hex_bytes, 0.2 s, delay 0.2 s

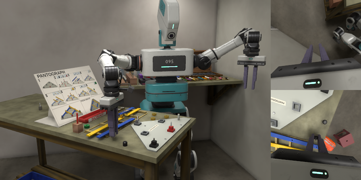R -102 398 956, 0 100 0, -39 0 -92, 16. L 607 268 1240, 0 100 0, -81 0 59, 27. Base. Camera 435, 0 22 98, 100 2 0

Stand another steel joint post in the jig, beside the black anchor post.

9886A57A07F6800887FFF800800800800800800C9B800800800
